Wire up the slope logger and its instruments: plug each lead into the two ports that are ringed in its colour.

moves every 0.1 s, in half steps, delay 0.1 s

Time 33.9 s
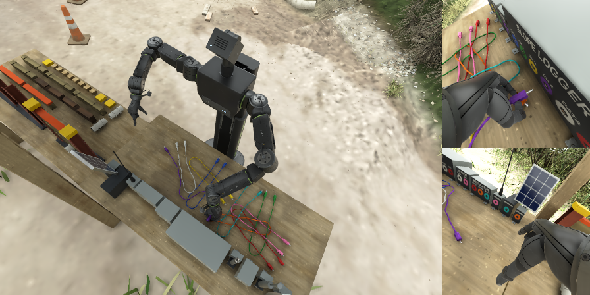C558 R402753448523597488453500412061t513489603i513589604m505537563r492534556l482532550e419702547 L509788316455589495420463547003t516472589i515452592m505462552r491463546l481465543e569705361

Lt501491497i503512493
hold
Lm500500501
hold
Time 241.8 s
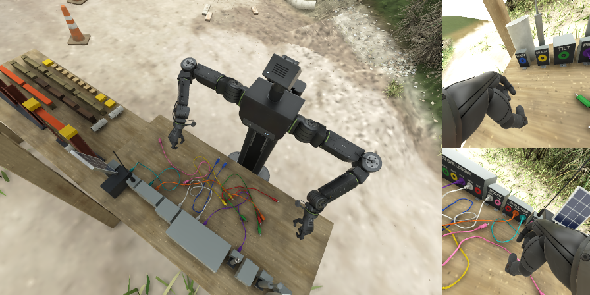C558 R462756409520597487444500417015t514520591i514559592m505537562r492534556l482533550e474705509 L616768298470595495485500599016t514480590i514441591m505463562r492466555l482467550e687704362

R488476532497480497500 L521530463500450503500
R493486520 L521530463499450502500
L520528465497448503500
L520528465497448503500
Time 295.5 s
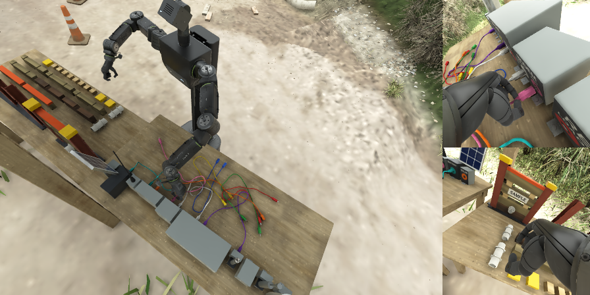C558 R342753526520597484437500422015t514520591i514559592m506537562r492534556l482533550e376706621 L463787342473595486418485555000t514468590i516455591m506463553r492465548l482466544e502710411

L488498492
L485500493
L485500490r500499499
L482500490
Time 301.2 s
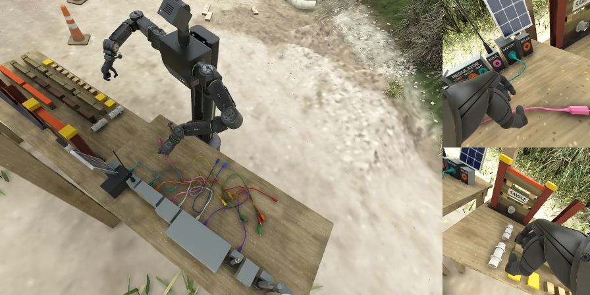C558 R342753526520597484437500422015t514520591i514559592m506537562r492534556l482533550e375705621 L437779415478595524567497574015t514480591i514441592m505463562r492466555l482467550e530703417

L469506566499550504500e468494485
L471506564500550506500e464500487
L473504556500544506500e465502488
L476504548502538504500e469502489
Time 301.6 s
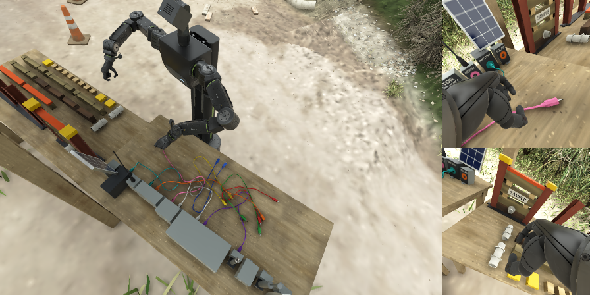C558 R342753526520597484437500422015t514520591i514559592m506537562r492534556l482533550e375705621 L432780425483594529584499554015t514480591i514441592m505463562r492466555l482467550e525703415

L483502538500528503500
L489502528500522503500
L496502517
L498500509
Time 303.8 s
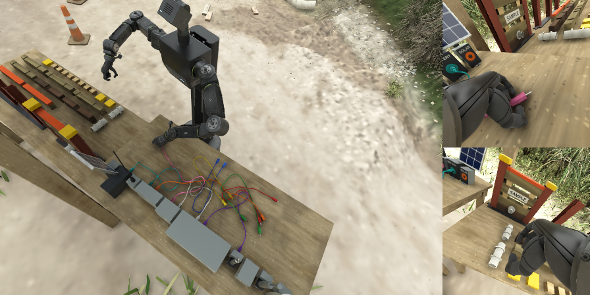C558 R341753526520597484437500422015t514520591i514559592m506537562r492534556l482533550e376705621 L426796437487594532592499539015t514480591i514441592m505463562r492466555l482467550e514715414

Lt500497500i500503500
Lt500495500i500505500
hold
Li501505500
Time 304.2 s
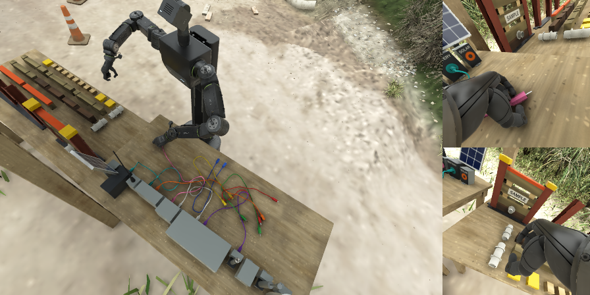C558 R342753526520597484437500422015t514520591i514559592m506537562r492534556l482533550e376705621 L426796437487594532592499539010t514477591i514444592m505463562r492466555l482467550e514715414

Li501505500
Lt500498500i500505500
Li500505500
Lt501497498i501504498
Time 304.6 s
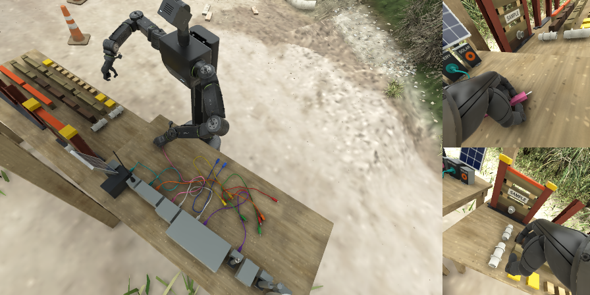C558 R342753526520597484437500422015t514520591i514559592m506537562r492534556l482533550e376705621 L426796437487594532592499539006t514475591i515449592m505463562r492466555l482467550e514715414

Lt502488493i503512492m500500498r500500498l500500498
Lt503479487i505519485m500500497
Lt503478487i503520485r500500497l501500498
Lt504478487i501520486m500500497l501500498
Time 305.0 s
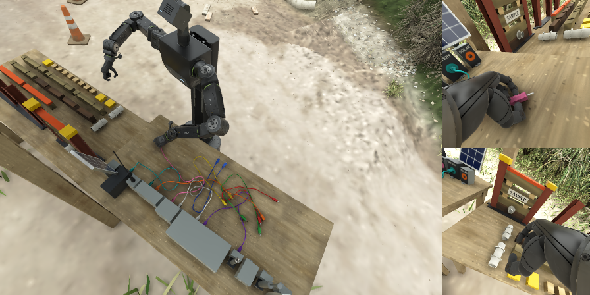C558 R342753526520597484437500422015t514520591i514559592m506537562r492534556l482533550e376705621 L426796437487594532592499539003t513473589i517451590m505463560r492466554l482467548e514715414

Lr500500498
Lm500500497r500500498l500500498
Lr500500498l500500498
hold
L502500501m500500498r500500498l500499498
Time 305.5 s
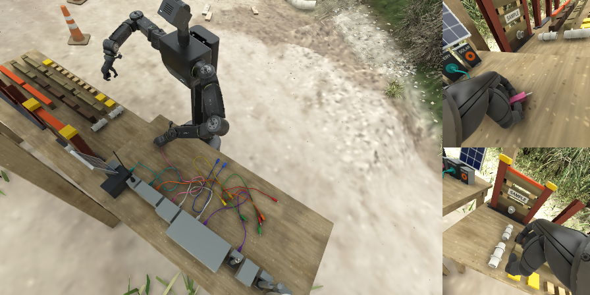C558 R342753526520597484437500422015t514520591i514559592m506537562r492534556l482533550e376705621 L426796437487594532592499539003t513472590i516451591m505463555r492466549l482466544e514715414

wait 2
Lm500499498r499499499l500499499
L502498501
L502490501
L502480501r500499499
L502466501
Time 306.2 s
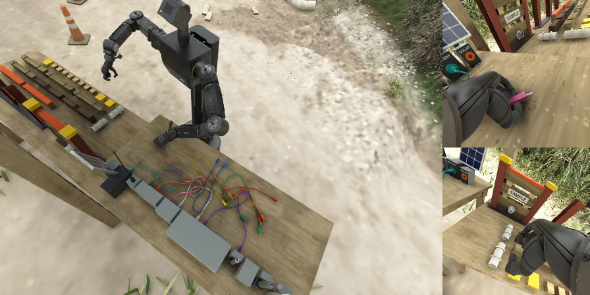C558 R341753526520597484437500422015t514520591i514559592m506537562r492534556l482533550e376705621 L426795437487594532592499539003t513472590i516451591m505462553r491465548l482465543e515714414

L503454500
L502446501e510462495
L503442500e510458495
L502446501e508464497
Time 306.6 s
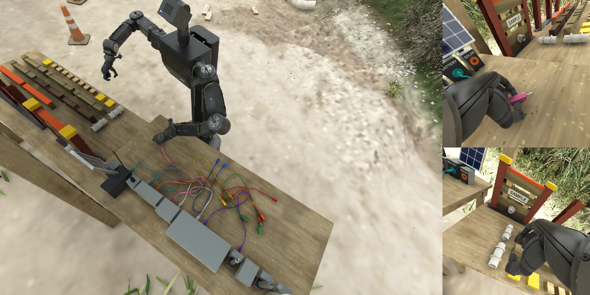C558 R342753526520597484437500422015t514520591i514559592m506537562r492534556l482533550e376705621 L426788437487594532592499539003t513472590i516451591m505462553r492465547l482465543e516709413

L502456501e507472498
L502470501e504478498
hold
hold
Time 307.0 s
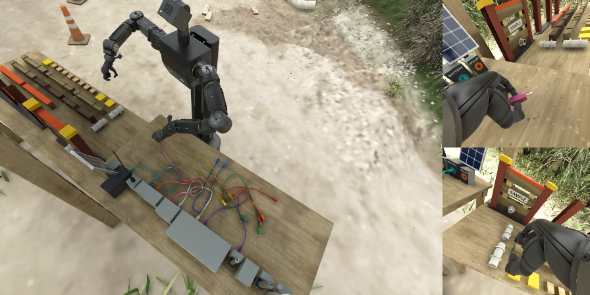C558 R342753526520597484437500422015t514520591i514559592m506537562r492534556l482533550e376706621 L426782437487594532592499539003t513472590i516451591m505462553r492465547l482465543e517706413

hold
hold
L500492494500492500500
L499486489501482498500
L499478480501468496500
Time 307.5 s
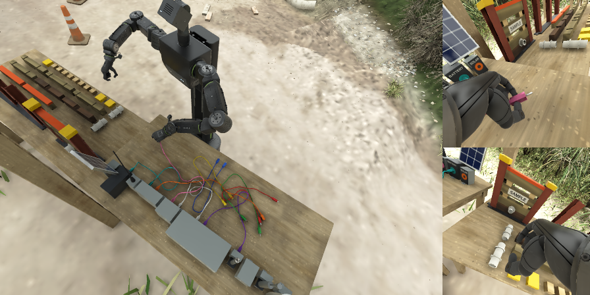C558 R341753526520597484437500422015t514520591i514559592m506537562r492534556l482533550e376706621 L426782436487594532591499541003t513472590i516451591m505462553r492465547l482465543e518705413

L498472475502460494500
L498470469502452494500
L497470463504450493500
L497474461504448493500
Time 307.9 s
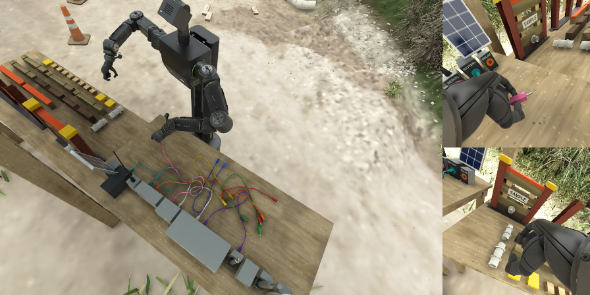C558 R342753526520597484437500422015t514520591i514559592m506537562r492534556l482533550e376706621 L426778432483594530580496560003t513472590i516451591m505462553r492465547l482465543e519706414

L497478458504448493500t505478486r500499499
L497484458504450493500e484492494
L497490455505450494500
L497494455505450494500
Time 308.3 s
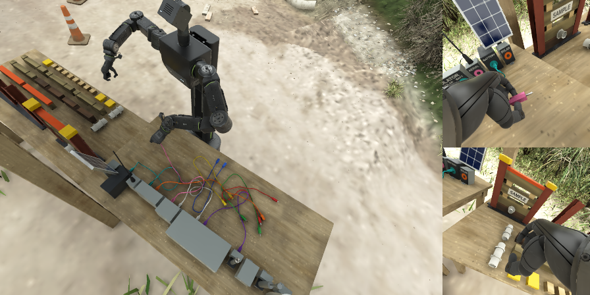C558 R342753526520597484437500422015t514520591i514559592m506537562r492534556l482533550e376706621 L425774425479594527560491579003t514472590i516451591m505462553r492464547l482465543e517705413

L498498453507448495500
L498500453507448495500
L498502453507448495500
L500504455507450495500
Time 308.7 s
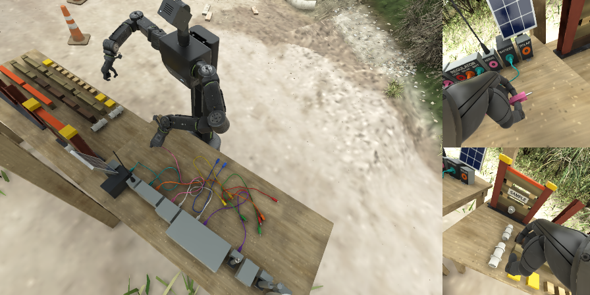C558 R341753526520597484437500422015t514520591i514559592m506537562r492534556l482533550e376706621 L424774418474594524536486592003t514472590i516451591m505462553r492464547l482465543e514706412

L498504453507450495500
L500504455508450497500
L497502455507448498500e470500495
L497504455508448499500e467496495
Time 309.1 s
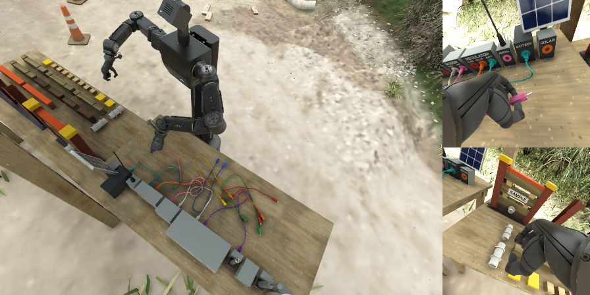C558 R341753526520597484437500422015t514520591i514559592m506537562r492534556l482533550e376706621 L423775410470593521509481598003t514472590i516451591m505462553r492464547l482465543e510707412

L497502455508448499500e466502497
L498504453508450499500e470506498
L498504453508450499500e470506498
L498504453508450499500e467502498
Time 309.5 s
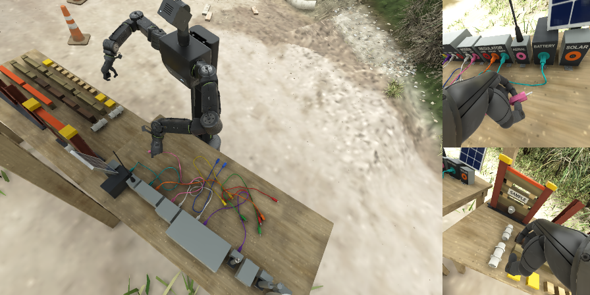C558 R341753526520597484437500422015t514520591i514559592m506537562r492534556l482533550e376705621 L423776403466592516482477595003t514472590i516451591m505462553r492464547l482465543e505707411

L498504453507450501500e466486497
L498502453507448501500e456474496
L498504453507448504500e457478497
L497504455507448504500e459482499
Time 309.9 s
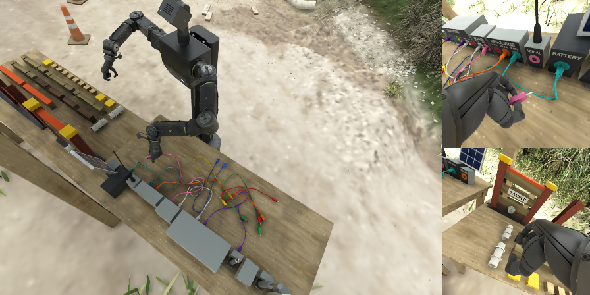C558 R342753526520597484437500422015t514520591i514559592m506537562r492534556l482533550e376705621 L422777396462592511459473587003t514472590i516451591m505462553r492464547l482465543e501706411

L497506455507450504500e457484500
L495510456507450504500e459492501
L495514456507450504500e458500503
L493520459506448505500
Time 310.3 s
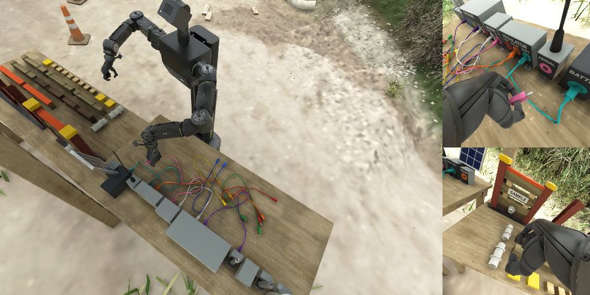C558 R342753526520597484437500422015t514520591i514559592m506537562r492534556l482533550e376706621 L421778387458591503435468569003t514472590i516451591m505462553r492464547l482465543e493703410

L490526465506450505500
L491532471505456504500
L490534478505466504500
L489534480
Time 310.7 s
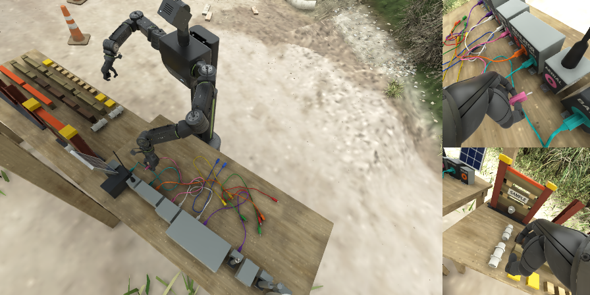C558 R341753526520597484437500422015t514520591i514559592m506537562r492534556l482533550e376705621 L419782382456590495420464549003t514472590i516451591m505462553r492464547l482465543e487706411

L489532480500490503500
L489522482
L492512485t506478486
hold
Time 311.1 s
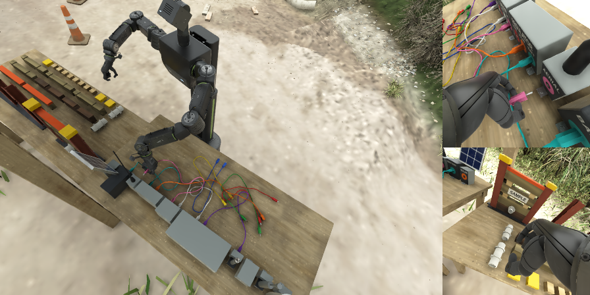C558 R341753526520597484437500422015t514520591i514559592m506537562r492534556l482533550e376705621 L417787378456589492418463543003t514472590i516451591m505462553r492464547l482465543e483710412

hold
hold
hold
hold
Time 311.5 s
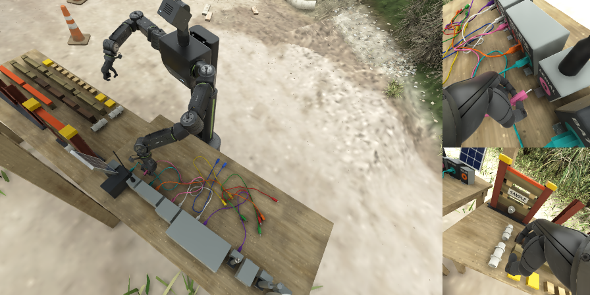C558 R341753526520597484437500422015t514520591i514559592m506537562r492534556l482533550e376705621 L417787377455589492418463543003t518472590i516451591m505462553r492464547l482465543e482710413

L498500493500506500500
L496500486499514502500
L493500481499518502500
L493498481496520502500
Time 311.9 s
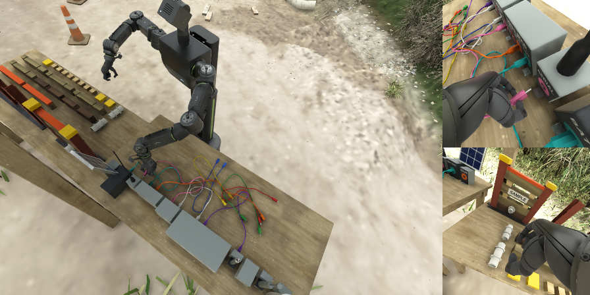C558 R341753526520597484437500422015t514520591i514559592m506537562r492534556l482533550e376705621 L416788376455589494420463546003t518472590i516451591m505462553r492464547l482465543e482710413

L493498481
L492498485499510502500t501479486
L493500486
L494500489
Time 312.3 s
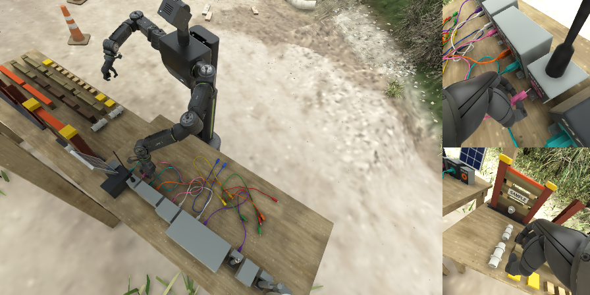C558 R341753526520597484437500422015t514520591i514559592m506537562r492534556l482533550e376705621 L414787373454589496424463553003t518472590i516451591m505462553r492464547l482465543e481711413

L495500490
L497498492
L497498492
hold
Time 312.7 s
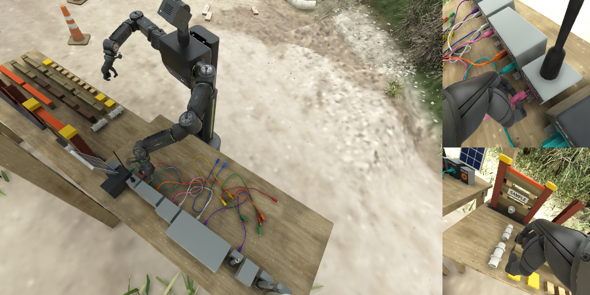C558 R342753527520597484437500422015t514520591i514559592m506537562r492534556l482533550e376705621 L414788372454589497424462553003t517472589i515451591m505462553r492464547l482465543e480711413

hold
hold
hold
L505498504
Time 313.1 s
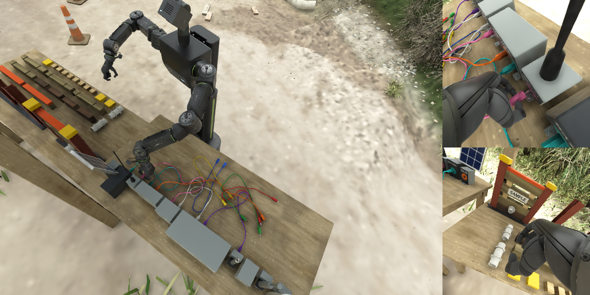C558 R342753527520597484437500422015t514520591i514559592m506537562r492534556l482533550e375705621 L414788372454589497424463553003t516472589i515450591m505462553r492464547l482465543e480711413

L509498514
L514498520
L519498524e519488493
L517496520
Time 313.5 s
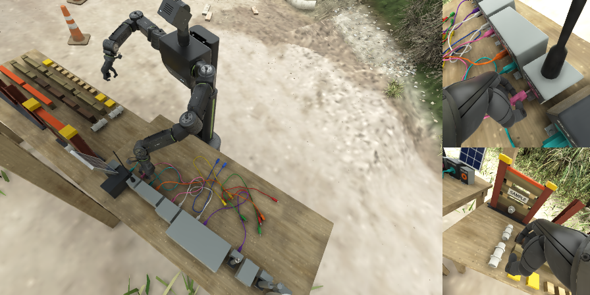C558 R341753526520597484437500422015t514520591i514559592m506537562r492534556l482533550e376705621 L414788373454589496424463553003t517472589i516451591m505462553r492464547l482465543e482710413

hold
Lt501479487i505521485
hold
hold
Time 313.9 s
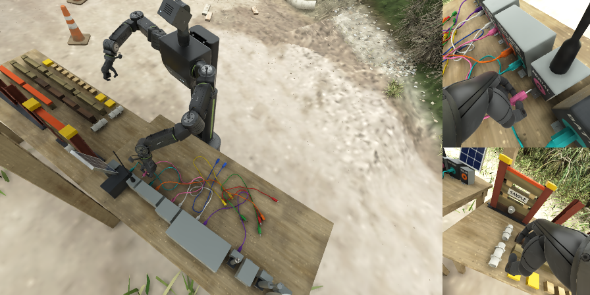C558 R342753526520597484437500422015t514520591i514559592m506537562r492534556l482533550e376706621 L416787376454589496424462553003t517472590i515451591m505462553r492464547l482465543e483709412

hold
hold
L500500497497506500500
L495500490495512503500
L492502488495512503500
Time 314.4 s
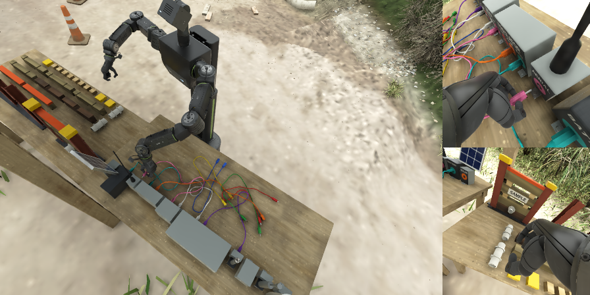C558 R342753526520597484437500422015t514520591i514559592m506537562r492534556l482533550e376706621 L416787375454589497425463555003t516472590i515451591m505462553r492464547l482465543e483709412

L492500485
L492500488
L495498488
L495498490
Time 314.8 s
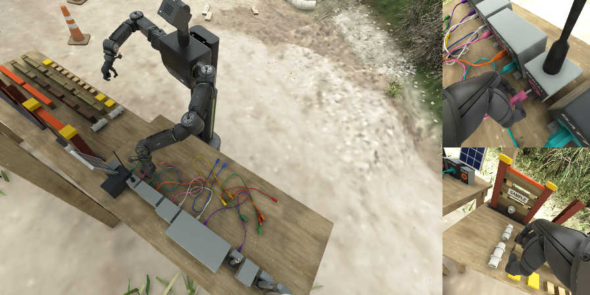C558 R341753526520597484437500422015t514520591i514559592m506537562r492534556l482533550e376706621 L414788373452588497428463559003t516472590i515451591m505462553r492464547l482465543e482710413

L495498490
hold
hold
hold
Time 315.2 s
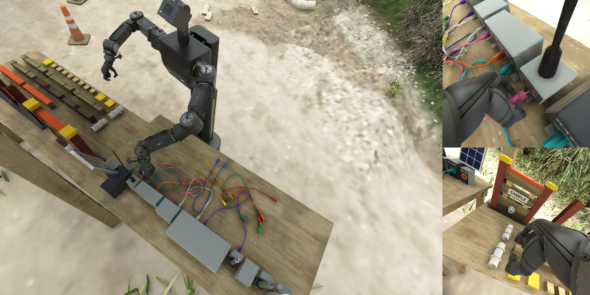C558 R342753526520597484437500422015t514520591i514559592m506537562r492534556l482533550e376706621 L413788372452588497428463559003t516472590i515451591m505462553r492464547l482465543e481710413

hold
L498500496
L497498495
L495498490
L494498489t501479487i505522484
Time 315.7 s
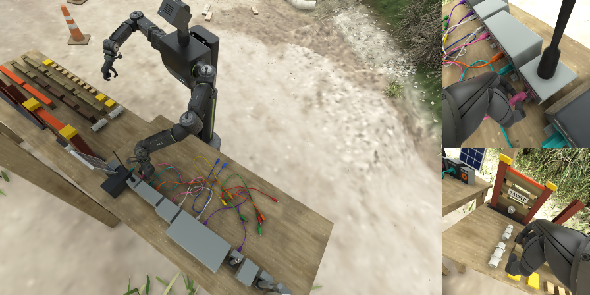C558 R342753526520597484437500422015t514520591i514559592m506537562r492534556l482533550e376706621 L413788371452588497428463559003t515472590i515451591m505462553r492464547l482465543e481711413

L492500488
L491500489
L489498491
L488498490
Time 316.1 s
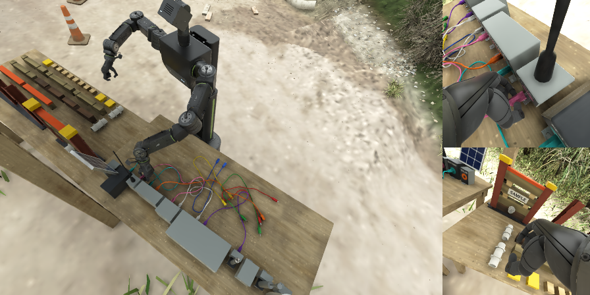C558 R342753526520597484437500422015t514520591i514559592m506537562r492534556l482533550e375706621 L413788370452588497428463558003t513472589i515450591m505462553r492464547l482465543e479711414

L485498487
L483498486
hold
hold
